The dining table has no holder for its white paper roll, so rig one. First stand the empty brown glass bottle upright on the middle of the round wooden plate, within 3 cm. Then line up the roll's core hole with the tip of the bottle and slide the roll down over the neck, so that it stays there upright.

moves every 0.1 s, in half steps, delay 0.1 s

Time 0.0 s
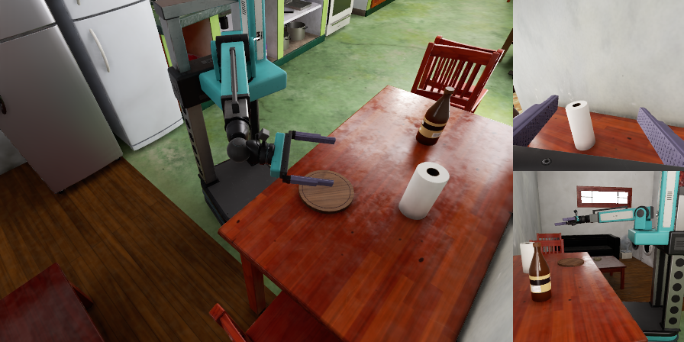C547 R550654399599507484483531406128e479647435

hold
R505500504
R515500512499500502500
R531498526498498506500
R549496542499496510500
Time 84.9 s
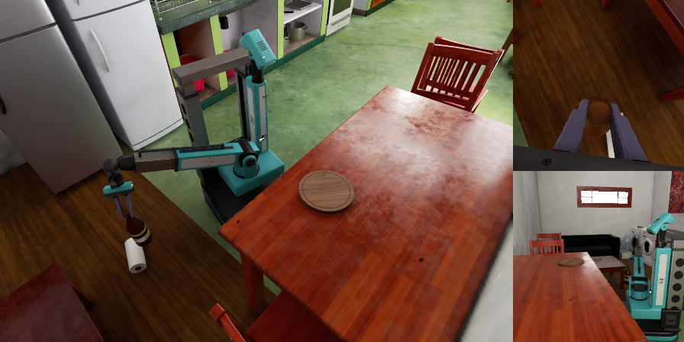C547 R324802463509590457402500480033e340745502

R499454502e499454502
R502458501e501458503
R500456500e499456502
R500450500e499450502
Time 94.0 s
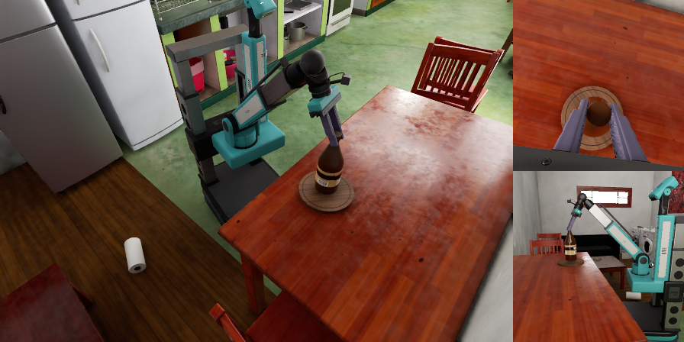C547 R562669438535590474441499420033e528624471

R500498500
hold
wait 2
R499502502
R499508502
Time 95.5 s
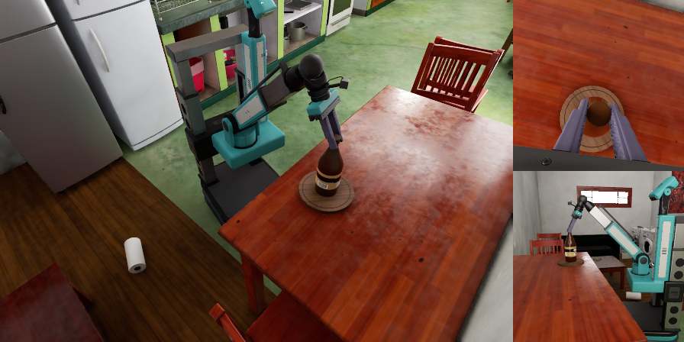C547 R562673438535590473441499420033e528628472

R503512499502500501540
R503510499502500501538
hold
hold
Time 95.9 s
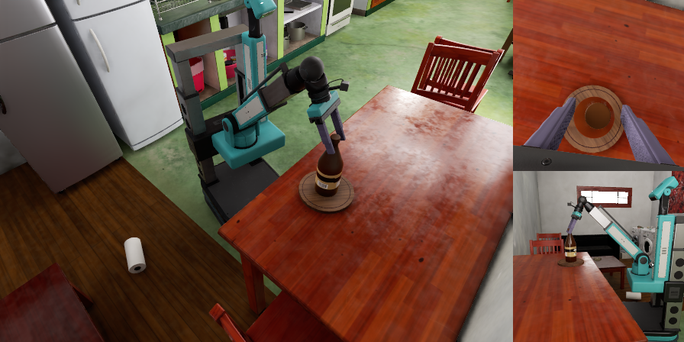C547 R562674438535590474441500420073e528629471

hold
hold
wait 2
R503488497500500500540
R507474492500500500540
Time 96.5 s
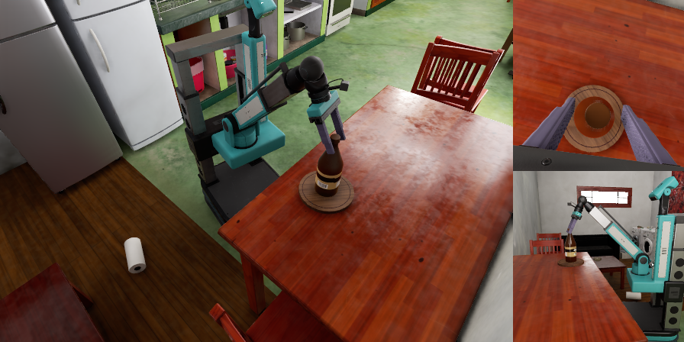C547 R562674438535590474441500420086e528629471

R506450483500502500532
R500432470
R479432450499506502500
R453444433497512503500
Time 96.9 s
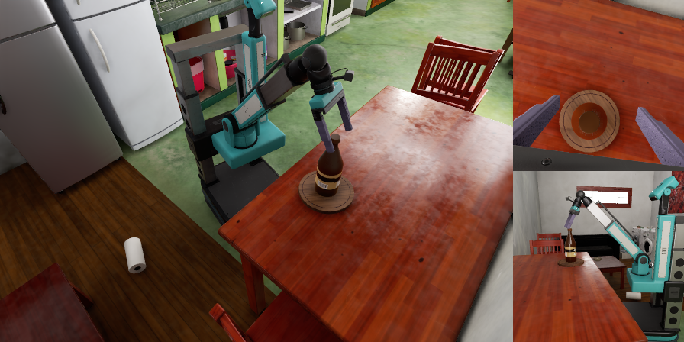C547 R562662433535590473440500420128e529619468

R429470429497514503500
R414496430497514501500
R409516433497514503500
R406522436496516505500
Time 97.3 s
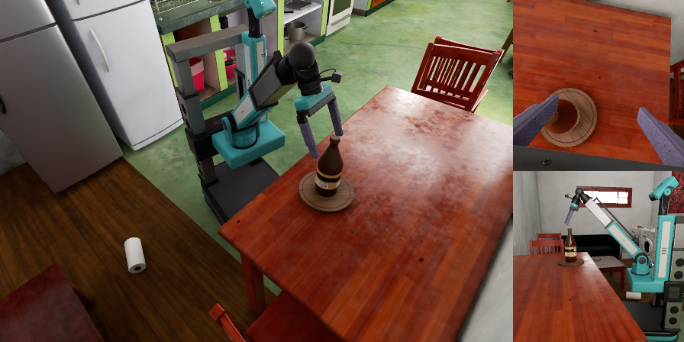C547 R547658418530590469432497427128e520612457

R406526440496516505500
R404530441498514506500
R403532445497514508500
R403532450497514508500
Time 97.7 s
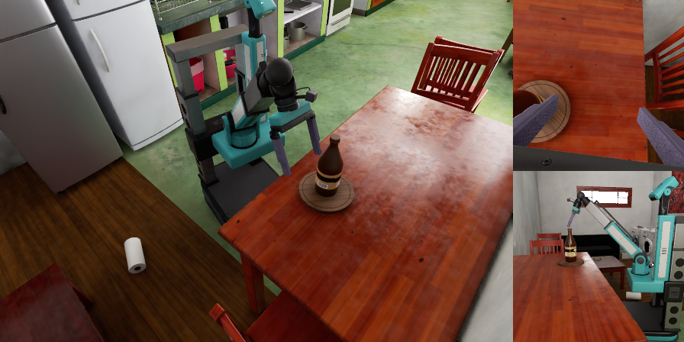C547 R527664405524590464425494434128e506617448

R402532453497514508500
R399534455499516508500
R397534460499516508500
R396534464499514508500
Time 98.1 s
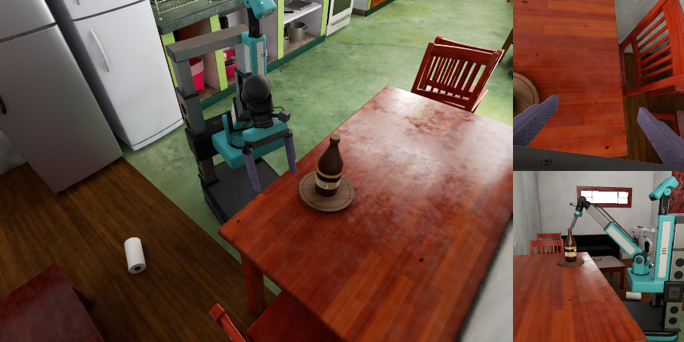C547 R505671395515591461418489443128e493623441

R395534468499514508500
R395534472499514508500
R394534476499512508500
R393534480501512509500
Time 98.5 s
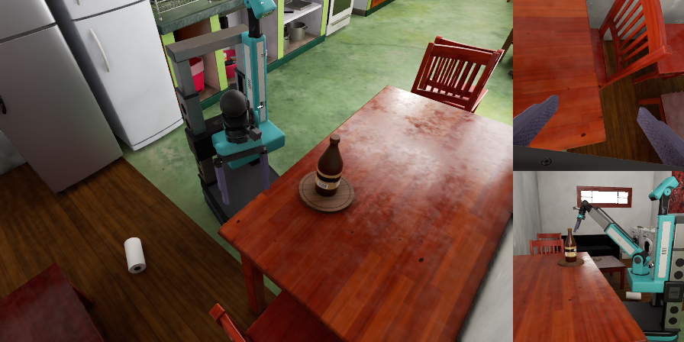C547 R483678389506591460414485451128e479629436

R391534484501514509500
R392534488501514509500
R391534492501512509500
R391534496501512509500
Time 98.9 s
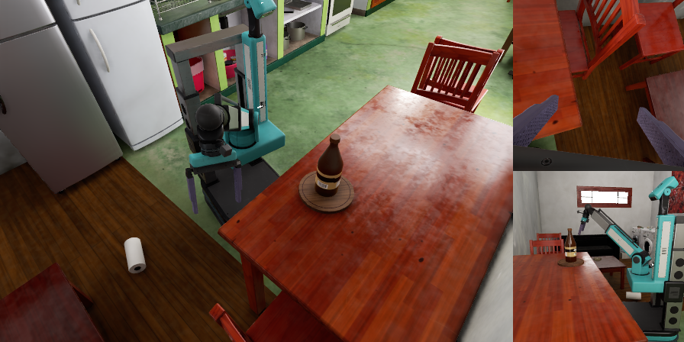C547 R459686385497592461411480459128e464635433

R390536500503512510500
R391536505503514510500
R392534507503512510500
R392536512503512510500
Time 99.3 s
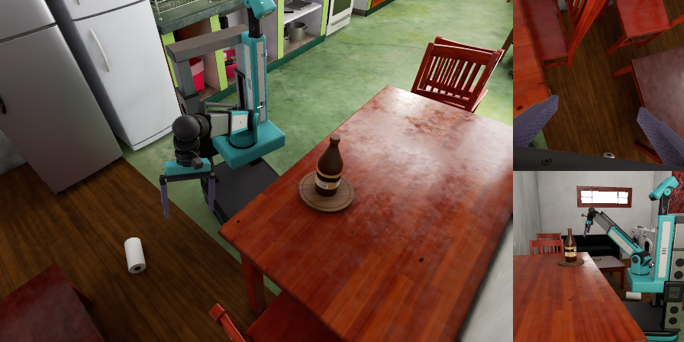C547 R436693386488592463409475467128e449642432

R392538513503512510500
R393540516506512508500
R395542517506510508500
R399542518506510508500
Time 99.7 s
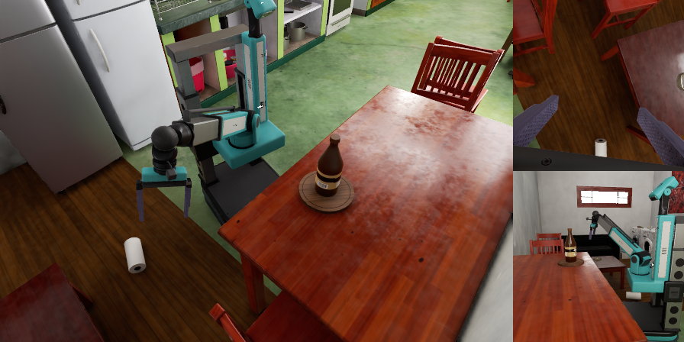C547 R412702388480593468408471474128e434649432

R399546522506510508500
R399548522508510507500
R400552525508510507500
R402552526508508507500
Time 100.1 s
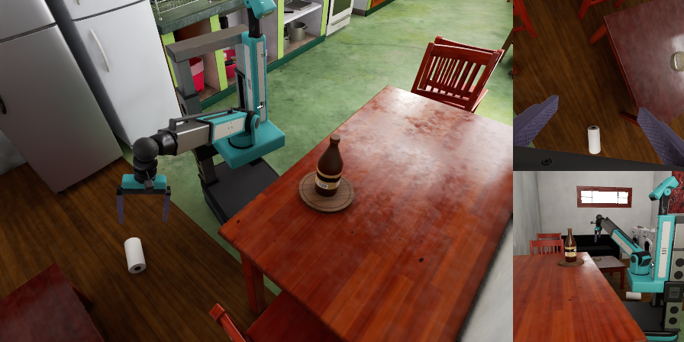C547 R390712393473593474408468479128e420657432

R406556527508508507500
R406558527511508506500
R409562530511506506500
R411562531511506506500
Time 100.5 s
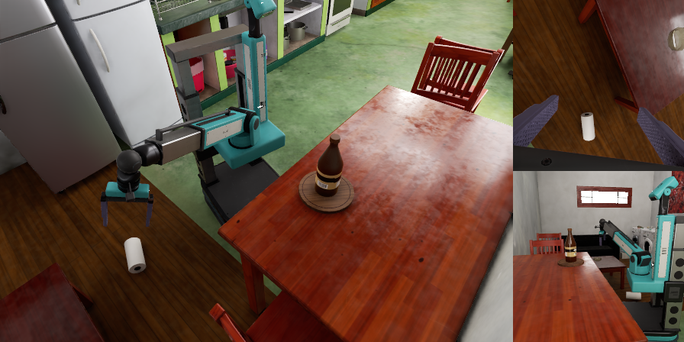C547 R370725399468593482408465482128e405668432

R413564531511506506500
R415568532511506504500
R419570533511504504500
R422572535511504504500
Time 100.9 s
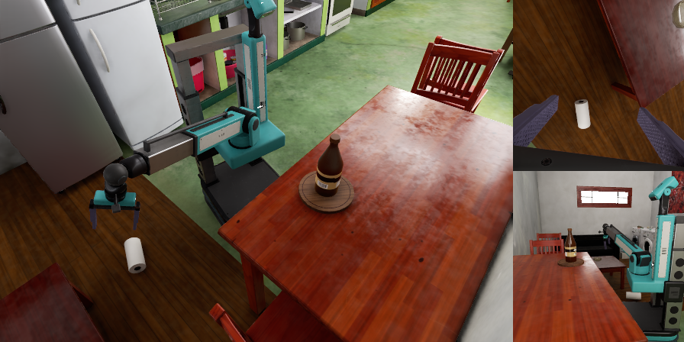C547 R351739406465593491408464483128e391680432

R426574536514504503500
R426576536514502503500
R431580535512502502500
R434582539512502502500
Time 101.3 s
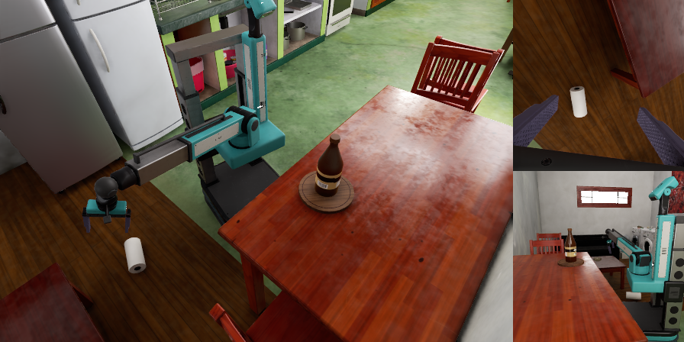C547 R335755413463593500409464481128e377694432

R436582539513500500500
R439584540513500500500
R444586540513500500500
R448590539513500500500
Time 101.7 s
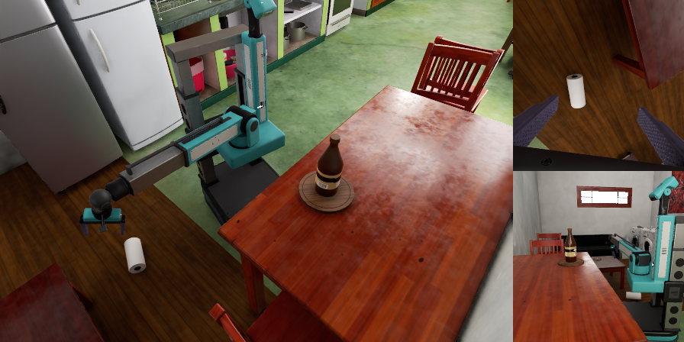C547 R321774422463592509409466478128e365709434

R450590540513500498500
R451592543513498498500
R456594542513498498500
R460594543513498498500
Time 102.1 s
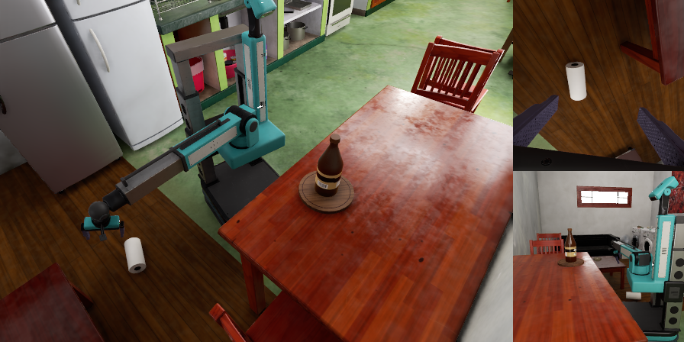C547 R311794431464592518409469474128e354727436

R465594541511498498500
R469590540511498498500
R483556526507498498500
R495520509
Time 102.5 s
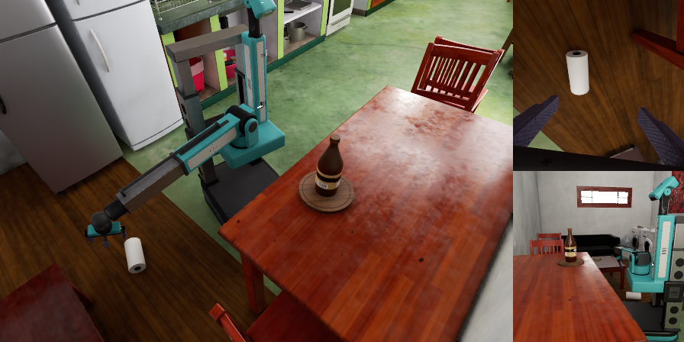C547 R303813439465590526408473470128e346746438

R500498500500500500500
hold
R499506502
R490542518505498498500
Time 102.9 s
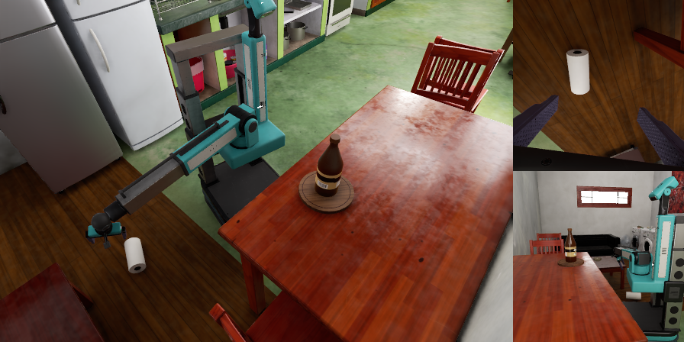C547 R303814439465590526408474470128e345748439

R481580536510496497500
R479598543512496496500
R480600546512496496500
R485602543513496494500
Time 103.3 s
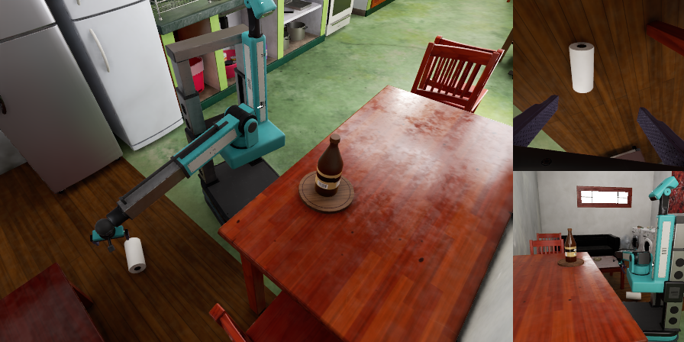C547 R299831447467589531409478466128e341761441

R489602545513496494500
R493600546511494493500
R495598545510494495500
R499590540510494495500
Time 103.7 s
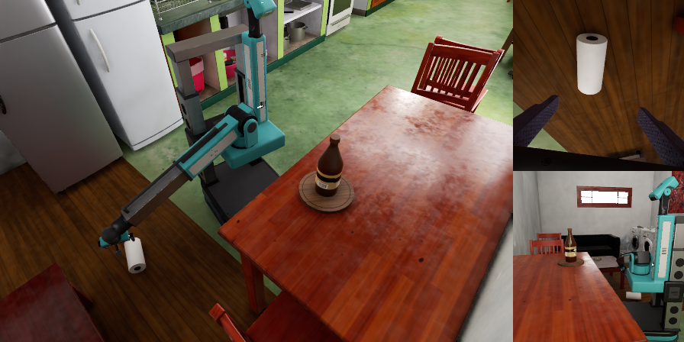C547 R297850456470588537409485462128e337781445

R501576534508496494500
R502552526
R501532515503498499500
R502514507
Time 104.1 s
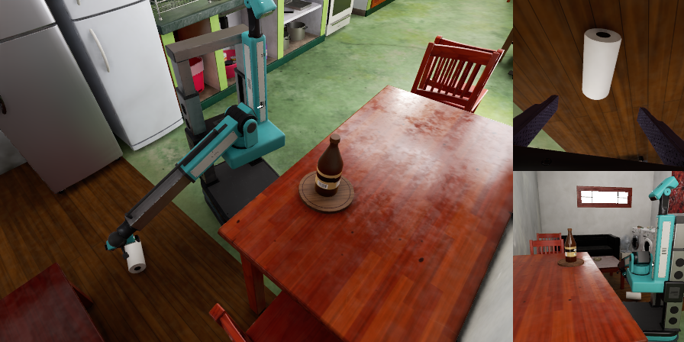C547 R297867463471586541410490458128e335797449

hold
hold
hold
R501500498
R501508498e499506497
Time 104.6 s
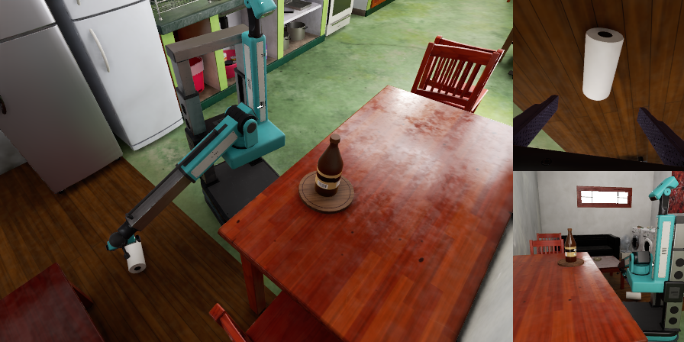C547 R297868464471586542410491457128e335798449

R500522500e498520499
R500536500e498536499
R500546500e498546499
R500554500e498554499
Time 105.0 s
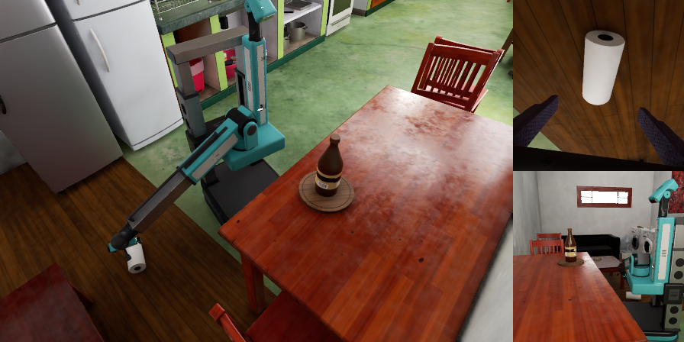C547 R297874464471586542410491457128e335803449

R500552500e498552499
R500548500e498548499
R500544500e498544499
R500546500e498546499
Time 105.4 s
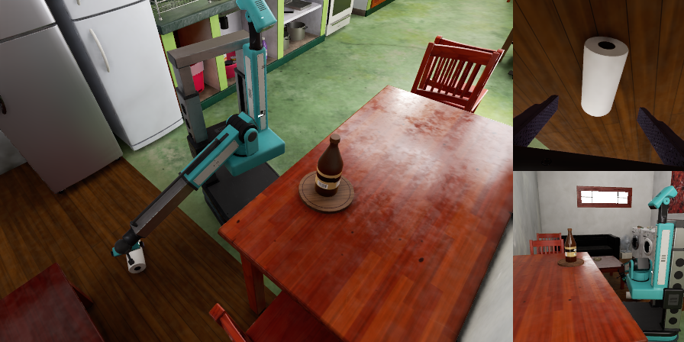C547 R297884464471586542410491457128e335814449

R500546500e498546499
R500546500e498546499
R500538500e498540499
R500526500e501526498
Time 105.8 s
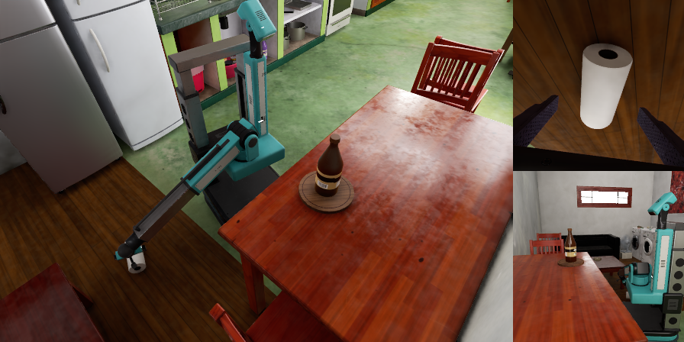C547 R297894464471586542410491457128e335824449

R500512500
hold
hold
hold
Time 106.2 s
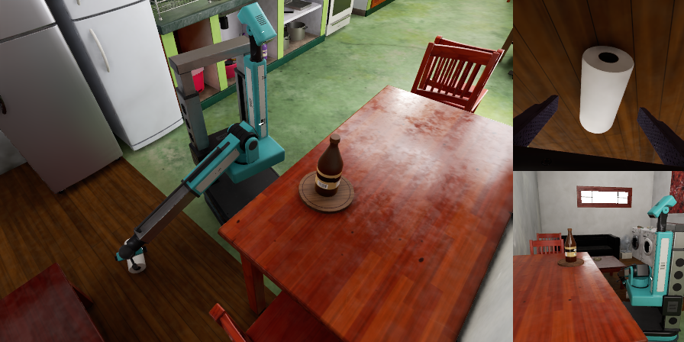C547 R297898464471586542410491457128e335828449

hold
R495508502
R489520507
R482536515501500498500
R476550519
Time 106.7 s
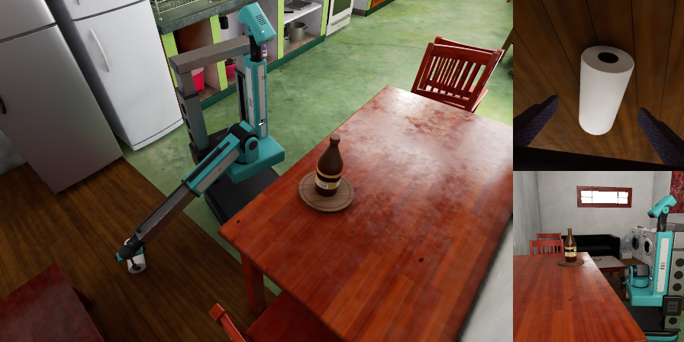C547 R296900465471586542410491457128e334830450

R474558525
R476560528
R478560528
R481560530
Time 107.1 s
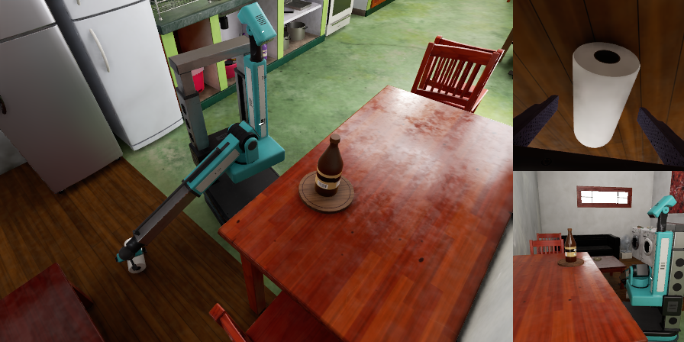C547 R292910469472586542410492458128e329840453

R485552526
R487540519
R493528514
R496518511
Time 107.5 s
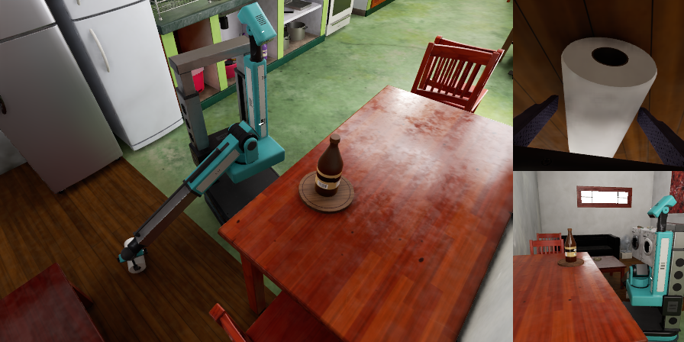C547 R288922474472586542410492458128e325850458

R497508508
hold
R500500500
R500500500500500500500
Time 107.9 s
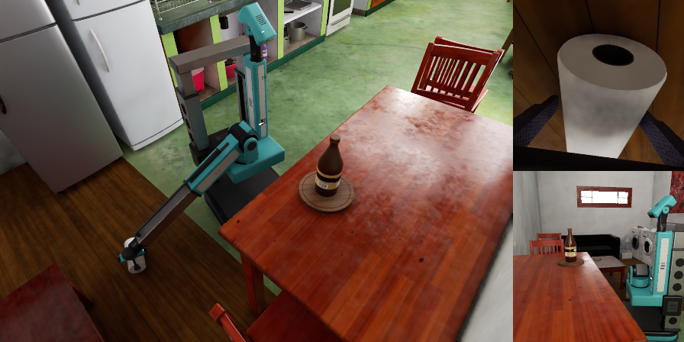C547 R287925477472586542410491457128e325852460

hold
hold
R500500500500500500462
hold
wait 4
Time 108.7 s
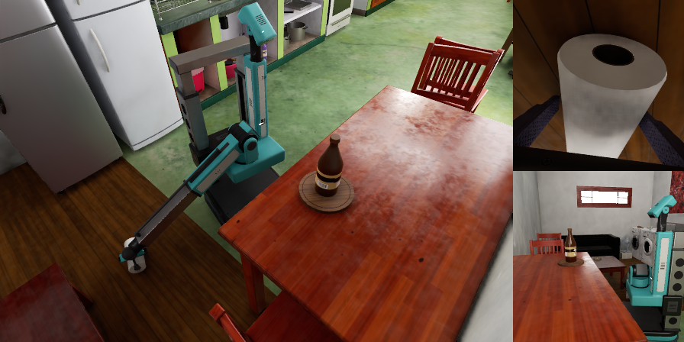C547 R287925477472586542410491457113e325852460

hold
hold
hold
hold
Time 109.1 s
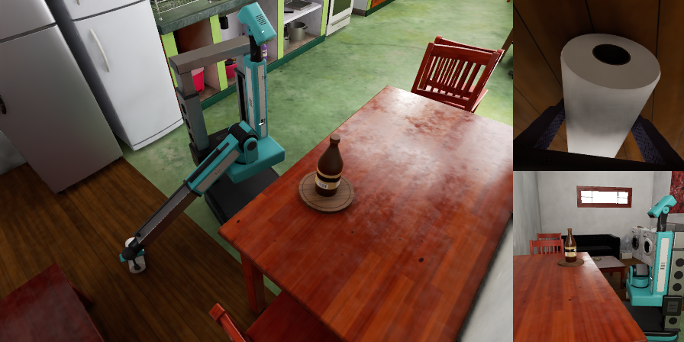C547 R287925477472586542410491457090e325852460

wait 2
R500496500
R500490500
R500482500e501482498
R500476500e502476501
R501470498e501470498
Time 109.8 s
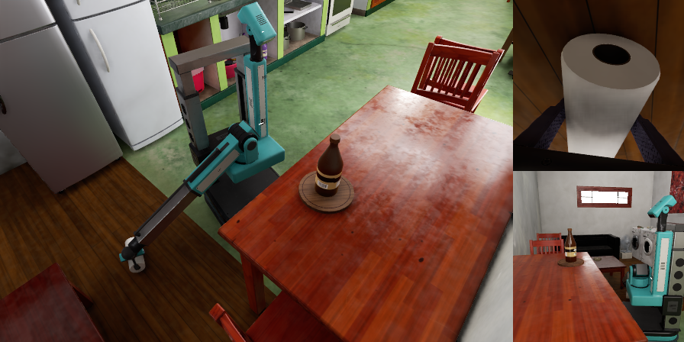C547 R287923477472586542410491457090e325851460

R501464498e500466500
R500458500e502458501
R500452500e501452503
R500446500e502448501
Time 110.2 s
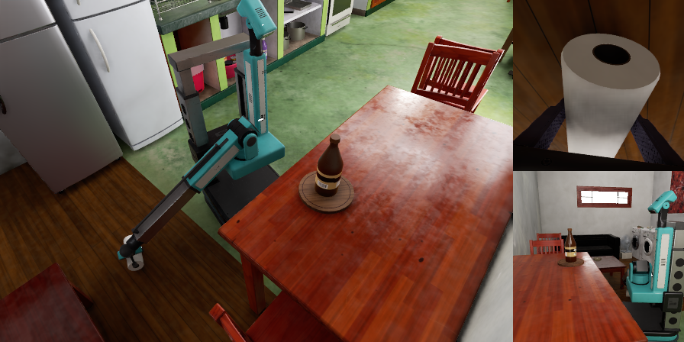C547 R287915476472586542410491457090e325843460

R500444500e502446501
R500448500e502450501
R500452500e500454500
R500462500e500462500
